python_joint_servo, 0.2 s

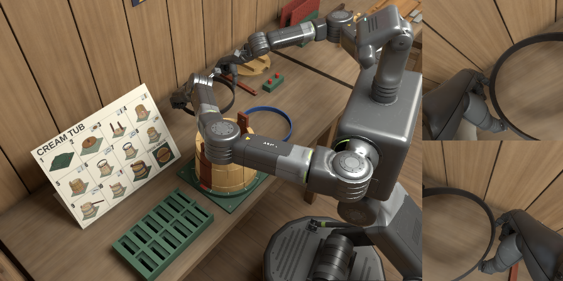R joints 79 54 -83 96 53 -54 73, 590 -251 92, 9 30 -95, 96 -27 0, 56, tips 13 -1 124, 14 95 125, 6 44 74, -10 40 66, -22 39 59. L joints 91 6 -99 60 68 -51 51, 644 -48 94, -2 -7 -100, -96 26 0, 56, tips 14 2 125, 14 -95 125, 6 -43 74, -10 -40 66, -21 -39 60. Torso joints 271. Base. Camera 29 879 1146, 33 -58 -74, -89 -45 -4
right.servo_j([1.376, 0.949, -1.452, 1.679, 0.930, -0.944, 1.280])
right.gripper.move(0.056)
right.move_thumb(0.013, -0.001, 0.124)
right.move_index(0.014, 0.095, 0.125)
right.move_middle(0.006, 0.044, 0.074)
right.move_ring(-0.010, 0.040, 0.066)
right.move_little(-0.022, 0.039, 0.059)
left.servo_j([1.597, 0.108, -1.732, 1.048, 1.185, -0.885, 0.885])
left.gripper.move(0.056)
left.move_thumb(0.014, 0.002, 0.125)
left.move_index(0.014, -0.095, 0.125)
left.move_middle(0.006, -0.043, 0.074)
left.move_ring(-0.010, -0.040, 0.066)
left.move_little(-0.021, -0.039, 0.060)
torso.move(0.271)
base.move(0.000, 0.000, 0.000)

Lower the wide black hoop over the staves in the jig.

right.servo_j([1.447, 0.945, -1.418, 1.806, 0.954, -1.088, 1.352])
right.gripper.move(0.054)
right.move_thumb(0.017, 0.000, 0.124)
right.move_index(0.015, 0.094, 0.125)
right.move_little(-0.021, 0.039, 0.059)
left.servo_j([1.677, 0.254, -1.699, 1.264, 1.220, -0.950, 0.932])
left.gripper.move(0.052)
left.move_thumb(0.015, 0.000, 0.125)
left.move_index(0.015, -0.091, 0.125)
left.move_middle(0.006, -0.043, 0.072)
left.move_ring(-0.010, -0.041, 0.064)
left.move_little(-0.021, -0.039, 0.058)
torso.move(0.270)
